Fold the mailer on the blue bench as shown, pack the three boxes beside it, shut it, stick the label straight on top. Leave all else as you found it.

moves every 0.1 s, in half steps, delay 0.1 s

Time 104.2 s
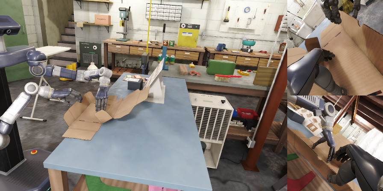C523 R406625500555582517578442524050t515515624i521579625m504579625r488580622l472582609e329653436 L439641519507600497507503600096t515510622i521394624m504395625r487393622l472396602e387615595

R502508486 Lm500496500
R504518466499498504500
R502522440499498507500
R501518415498498509500 Lm500495499
R499508405496498507500e457498459
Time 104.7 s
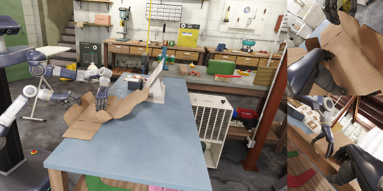C523 R406629493553583517579444525050t515515624i521579625m504579625r488580622l472582609e323655433 L439641519507600496507503600096t515510622i521394624m504395626r487393622l472396602e387615595

R502498405497498506500e464490457
R520488429499500504500e495476463
R546476463499500504500
R559474494497500506500 Lm499496500
R560480514497502506500
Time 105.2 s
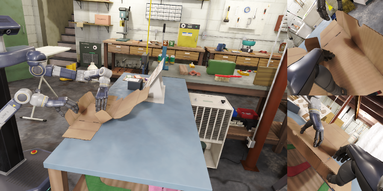C523 R411627472548586516582449527051t516514624i521579625m504579625r488580622l472582609e320650423 L439641519507600497507502600096t515510622i521394624m504393625r487393622l472396602e387615595

R550486528499504507500 Lm499497500
R536488540498506509500t499504500
R520494550496506510500
R509498556495506512500t500505500 Lm500499501
R496504558495506514500 Lm500500501
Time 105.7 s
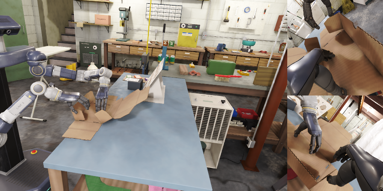C523 R422624480541590512587457525052t514512625i521579625m504579625r488580622l472582609e336639425 L439641519507600497507502600096t515510622i521394624m504391625r487393622l472396602e388615595

R485512556495506517500t502504499e540474525
R477520549495506517500e531480522 Lm500501501
R474528541497506516500t503502500e521490521
R478526528496504513500t503501500 Lm500502501
R485516516498502509500t503499500
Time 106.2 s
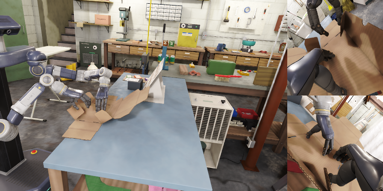C523 R417628494527596506594472521047t514517624i521579625m504579625r488580622l472582609e346633431 L439641519507600497507502600096t515510622i521394624m504391625r487393622l472396602e388615595

R495506506t502498500 Lm501503501
R504498496501500499500t502497501
R514484478504498490500t501497501
R527472460505494483500 Lm501504501
R527472446505492480500t500498500
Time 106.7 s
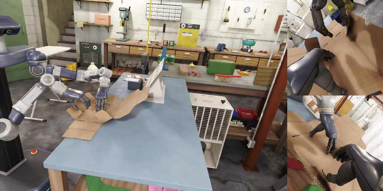C523 R417628494527596506594472521049t517516624i521579625m504579625r488580622l472582609e346634431 L439641519507600497507502600096t515511622i521394624m504391625r487393622l472396602e388615595

R518480435505494480500t499499500 Lm501505501
R503488436505494483500
R490494443504496487500
R487498464502498491500t499500500 Lm500505502
R494500486 Lm500506502
